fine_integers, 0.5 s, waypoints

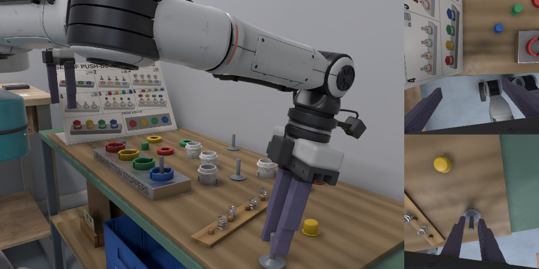R 334 -574 53, -21 11 -97, -48 -88 0, 27. L 341 260 166, 0 0 -100, 0 -100 0, 128. Base. Camera -78 -865 344, 65 72 -25, 75 -67 0
33358,-57352,5287,-29679,7558,3622,2742,34054,26008,16568,31413,-2,5,12800,0,0,0

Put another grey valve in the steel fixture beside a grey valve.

33323,-57360,5099,-29681,7564,3560,42,34055,26016,16563,31417,-2,0,12800,-46,4,-1
